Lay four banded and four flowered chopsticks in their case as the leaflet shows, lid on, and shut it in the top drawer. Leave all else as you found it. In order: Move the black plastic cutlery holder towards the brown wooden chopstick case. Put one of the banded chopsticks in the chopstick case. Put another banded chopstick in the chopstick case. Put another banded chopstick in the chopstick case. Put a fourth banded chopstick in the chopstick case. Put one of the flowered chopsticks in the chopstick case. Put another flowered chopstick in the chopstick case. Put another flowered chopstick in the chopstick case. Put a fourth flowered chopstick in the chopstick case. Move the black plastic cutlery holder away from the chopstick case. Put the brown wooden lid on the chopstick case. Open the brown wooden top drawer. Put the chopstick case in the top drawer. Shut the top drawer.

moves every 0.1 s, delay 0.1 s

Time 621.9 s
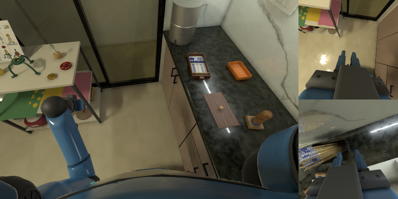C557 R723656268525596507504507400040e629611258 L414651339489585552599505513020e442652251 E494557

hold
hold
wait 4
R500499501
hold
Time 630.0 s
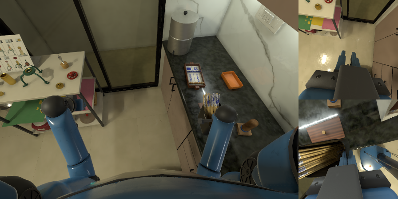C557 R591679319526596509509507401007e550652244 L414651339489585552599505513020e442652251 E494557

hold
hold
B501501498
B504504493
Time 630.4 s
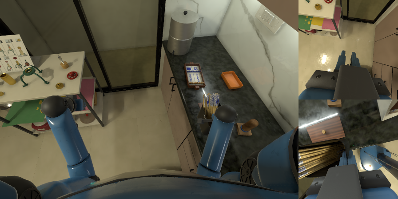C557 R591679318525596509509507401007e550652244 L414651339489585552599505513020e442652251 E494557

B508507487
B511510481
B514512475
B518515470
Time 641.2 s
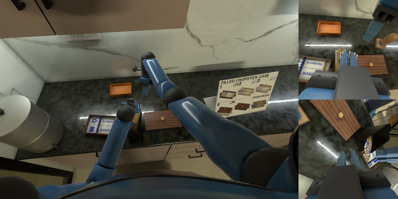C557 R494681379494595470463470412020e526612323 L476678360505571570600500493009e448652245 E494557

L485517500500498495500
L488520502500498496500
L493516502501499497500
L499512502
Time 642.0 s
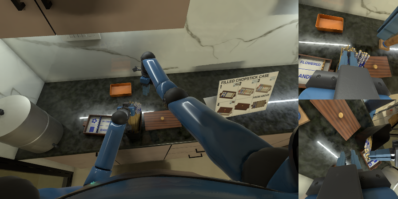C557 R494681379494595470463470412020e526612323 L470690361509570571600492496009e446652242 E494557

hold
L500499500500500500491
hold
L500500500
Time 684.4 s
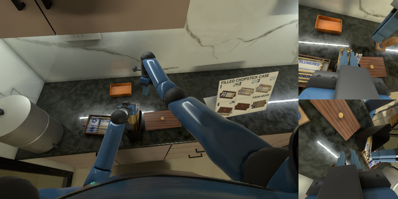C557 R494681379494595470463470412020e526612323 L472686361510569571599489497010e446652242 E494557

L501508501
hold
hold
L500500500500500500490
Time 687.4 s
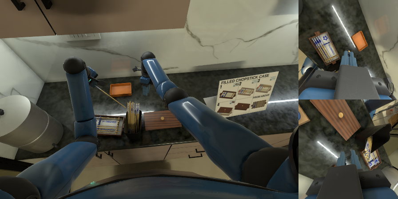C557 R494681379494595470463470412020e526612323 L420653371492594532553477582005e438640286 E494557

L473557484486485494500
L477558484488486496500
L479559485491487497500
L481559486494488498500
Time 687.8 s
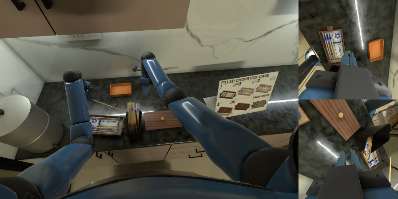C557 R494681379494595470463470412020e526612323 L409679364495599510531492595005e434641283 E494557

L482559486496489499500
L483558487498489500500
L484555488498489500500
L487545490498492500500
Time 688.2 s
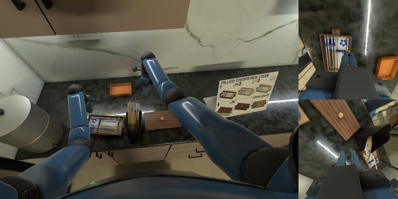C557 R494681379494595470463470412020e526612323 L401706357496600502513498599005e431642281 E494557

L491531494499495501500
L495516497500497501500
hold
L500499499500500500500
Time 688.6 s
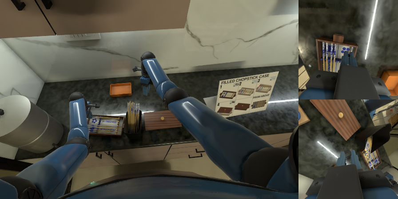C557 R494681379494595470463470412020e526612323 L397718355496600500506500600005e429640282 E494557

hold
hold
hold
L501509501
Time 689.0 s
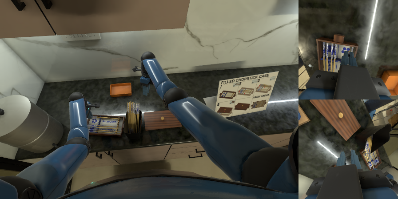C557 R494681379494595470463470412020e526612323 L397718355496600500506500600005e429640283 E494557

L501517501500499500500
L500516501
L500512500500500500510
L500506499500500500505
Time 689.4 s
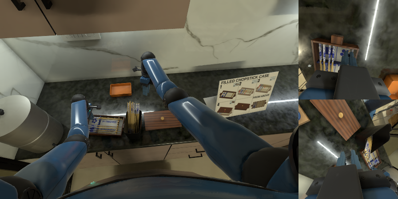C557 R494681379494595470463470412020e526612323 L397725355496600500505500600005e428639285 E494557

L500501500
hold
L500497500
L500488500
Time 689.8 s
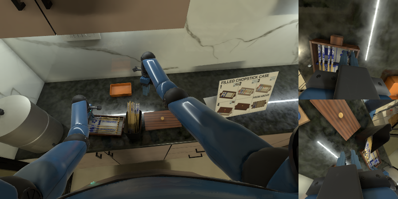C557 R494681379494595470463470412020e526612323 L397725355496600500505500600010e428639286 E494557

L503478498500501501500
L513471493501505504500
L524468486501510507500
L535469481501514511500
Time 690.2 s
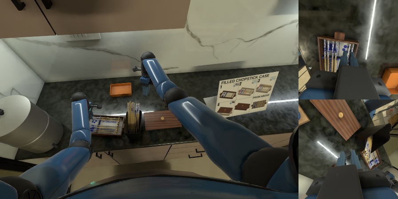C557 R494681379494595470463470412020e526612323 L401715353492600502511499599010e432642279 E494557

L542471479502516513500
L546473481502517514500
L548474485502519515500
L549476490502520516500
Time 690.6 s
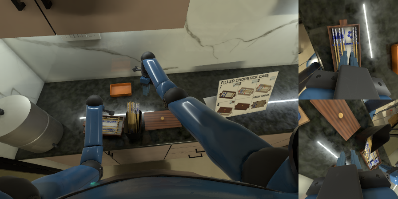C557 R494681379494595470463470412020e526612324 L420702345473596509535501594010e443650262 E494557

L550477493503520516500
L552477498503520516500
L553478502502520517500
L554481506502521517500
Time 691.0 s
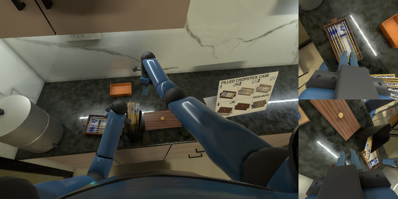C557 R494681379494595470463470412020e526612323 L442691343455586524561510579010e449652252 E494557

L555482511503521516500
L555484516503521516500
L554487520503521516500
L552490524503519515500
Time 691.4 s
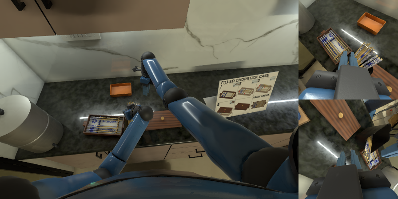C557 R494681379494595470463470412020e526612323 L467684349445571544578525557010e455651256 E494557

L548492526502518514500
L539494522502515511500
L527496516502510507500
L513498508501505504500
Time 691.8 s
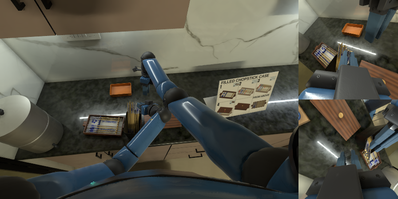C557 R494681379494595470463470412020e526612323 L486681359445558560583540538010e465647263 E494557

L503499502500502501500
hold
hold
hold
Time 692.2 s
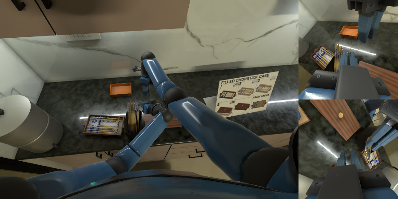C557 R494681379494595470463470412020e526612323 L488680361445557561584542536010e467647265 E494557

hold
L495509501500500501500
L490518501500499503500
L489518500
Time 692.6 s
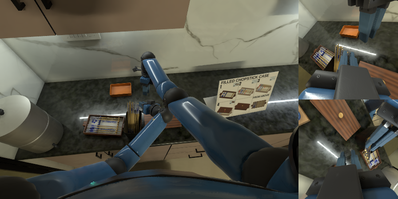C557 R494681379494595470463470412020e526612323 L486683361445556561583543536010e467647265 E494557

L492513500500500501500
L494510500
L496507500
L498503500
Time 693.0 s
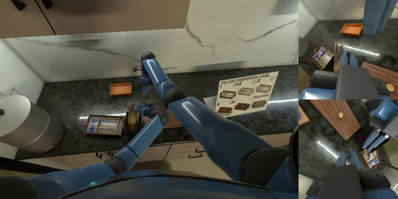C557 R494681379494595470463470412020e526612323 L483689361443555561582544536010e466647264 E494557

hold
hold
L500500500500500500490
hold
hold
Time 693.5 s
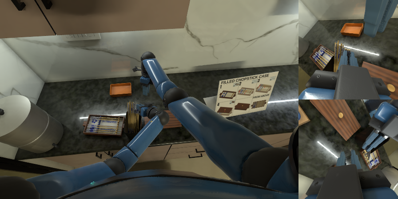C557 R494681379494595470463470412020e526612323 L483690361443555561582544536010e465647264 E494557

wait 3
L500500500
hold
hold
L501495505499504496500
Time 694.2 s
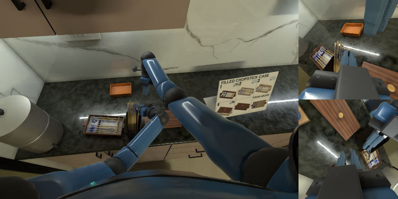C557 R494681379494595470463470412020e526612323 L483690361443555561582544536005e465647264 E494557

L502488509498510490500
L502482512498515485500
L502478514497517483500
L502475514492516482500
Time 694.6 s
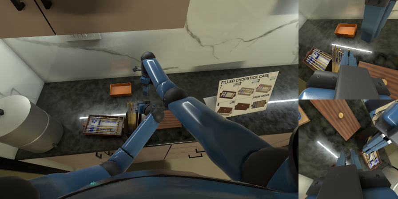C557 R494681379494595470463470412020e526612323 L483685365460564566591533523005e460649261 E494557

L501473513486515482500
L501473512481513484500
L500475510477511487500
L496474508475505492500
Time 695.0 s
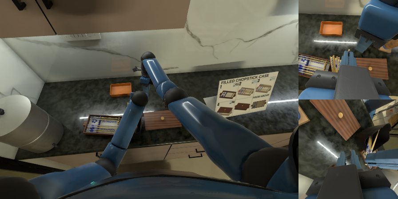C557 R494681379494595470463470412020e526612324 L484673371494582557600509498005e457648267 E494557

L489470507477498496500
L477460507490490496500
L466452507504484494500
L459451506511481493500
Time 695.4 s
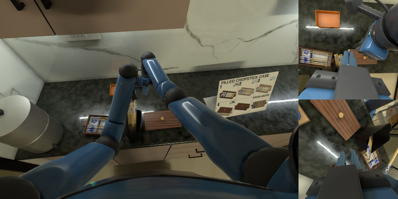C557 R494681379494595470463470412020e526612323 L478659374503594533600497498005e458640285 E494557

L455454505511480493500
L449462504509477493500
L444474502506474493500
L441493498501473493500
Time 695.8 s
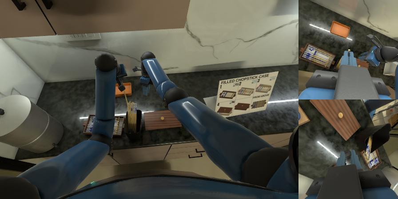C557 R494681379494595470463470412020e526612324 L458639377501588548595484528005e451639288 E494557

L440510492497472492500
L445526487494473492500
L452538484491476493500
L458546481487479492500
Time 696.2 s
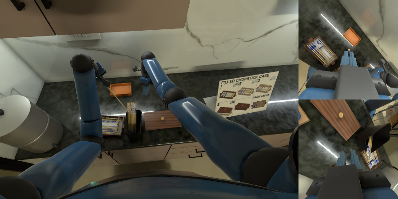C557 R494681379494595470463470412020e526612323 L432642373492589544572475564005e442640285 E494557

L465550481485482491500
L470553482485484492500
L472554482486485493500
L474555483489486496500
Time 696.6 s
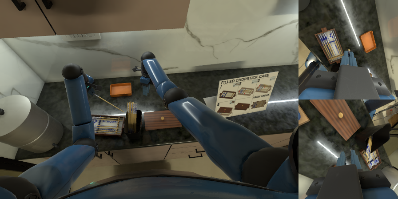C557 R494681379494595470463470412020e526612323 L416665365495598521547484587005e436642282 E494557

L476556484493487498500
L479557484495487500500
L481557484496487500500
L483557485497488500500
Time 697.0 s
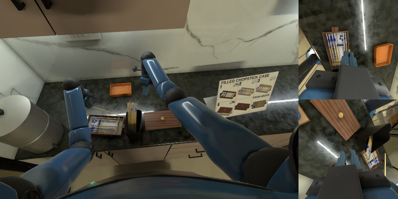C557 R494681379494595470463470412020e526612323 L405690357497600507527494596005e433643279 E494557

L485555486497488500500
L489545489498490500500
L492531493499493501500
L496516496499497501500
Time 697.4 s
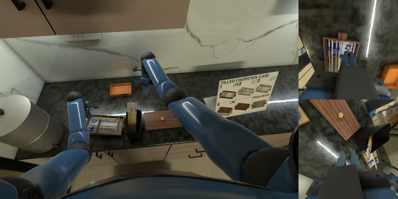C557 R494681379494595470463470412020e526612323 L398714351497600501509499600005e431643278 E494557

hold
hold
hold
hold
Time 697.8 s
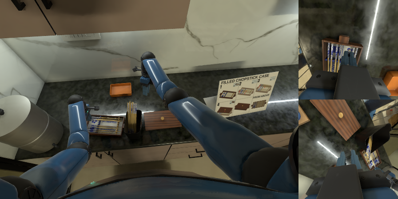C557 R494681379494595470463470412020e526612323 L397718350496600500506500600005e430643278 E494557

hold
L501509501
L501518501
L501517501
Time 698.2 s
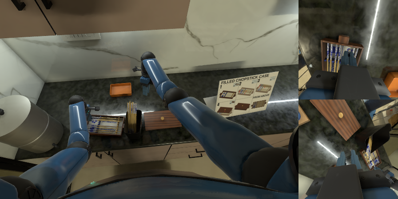C557 R494681379494595470463470412020e526612323 L397721351496600500506500600005e430642279 E494557

L501512500501499500510
L500506499501499500505
L500502499500500500500
L500500500
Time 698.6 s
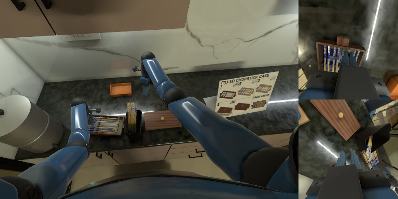C557 R494681379494595470463470412020e526612323 L397726350496600500505500600005e429642280 E494557

hold
hold
L500497500
L501487500
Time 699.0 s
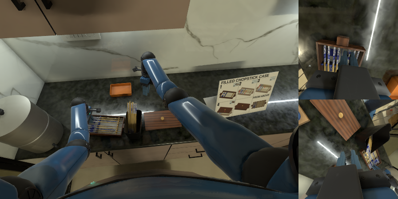C557 R494681379494595470463470412020e526612323 L397726351496600500506500600010e429641281 E494557

L503476500500502501500
L515469500501507505500
L528466502502512509500
L540466503502517513500
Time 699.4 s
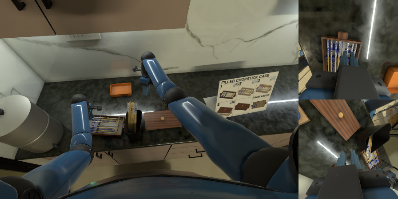C557 R494681379494595470463470412020e526612323 L402715351491600502513499599010e433644276 E494557

L547467504503521516500
L550470504503522517500
L551472505503522517500
L552474505503523517500
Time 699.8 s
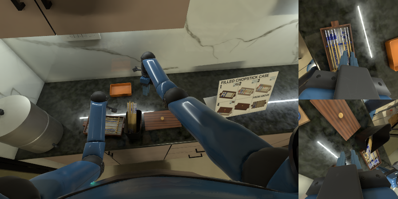C557 R494681379494595470463470412020e526612323 L422700353469594513543502590010e443649267 E494557

L554475506503524518500
L555477506503524518500
L556478506503524518500
L557481507503524518500
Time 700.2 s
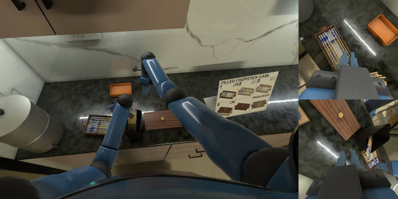C557 R494681379494595470463470412020e526612323 L447689356453582531570514570010e451650262 E494557

L557484507504523518500
L556488506504523517500
L553491506503522516500
L542494505502517513500
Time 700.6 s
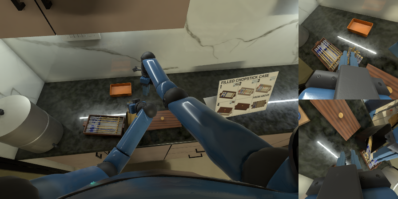C557 R494681379494595470463470412020e526612323 L472683359447566554584533543010e458649261 E494557

L529496503502512509500
L515498502501507504500
hold
L500500500
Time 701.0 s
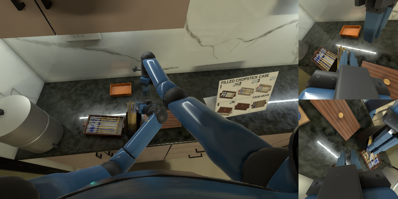C557 R494681379494595470463470412020e526612323 L483681361449559563585542530010e462648261 E494557

hold
hold
hold
L497506500501495502500
L494512501501490504500
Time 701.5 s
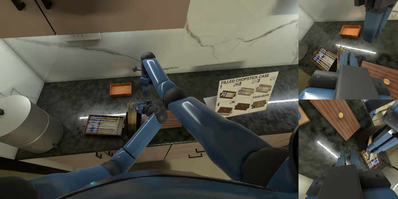C557 R494681379494595470463470412020e526612323 L483681361449559563586542530010e463648261 E494557

L492514502500492503500
L490515502
L491513501
L494509500500500500500
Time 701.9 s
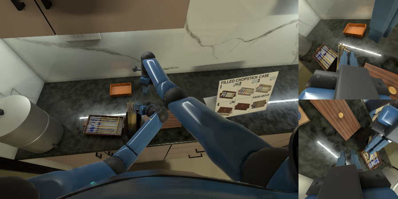C557 R494681379494595470463470412020e526612323 L479688361440556558580545539010e465647265 E494557

hold
hold
L501500500500500500490
hold
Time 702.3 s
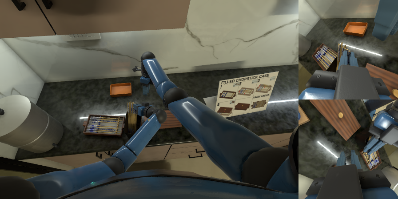C557 R494681379494595470463470412020e526612323 L478690361440556558580545539010e465647265 E494557

hold
hold
hold
hold
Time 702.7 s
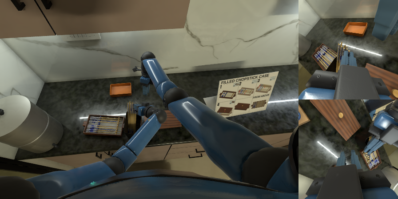C557 R494681379494595470463470412020e526612323 L478690361440556558580545539005e465647265 E494557

L500499499500501500500
L501497497502504498500
L502495494504507495500
L503496495502510493500
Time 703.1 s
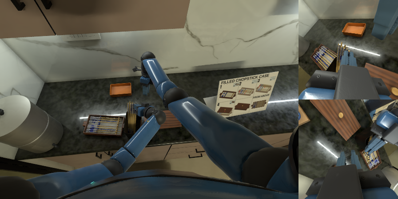C557 R494681379494595470463470412020e526612323 L478689360444556561583542537005e463648263 E494557

L505499498499513492500
L506500499498515491500
L506500499499515490500
L507500499499515490500
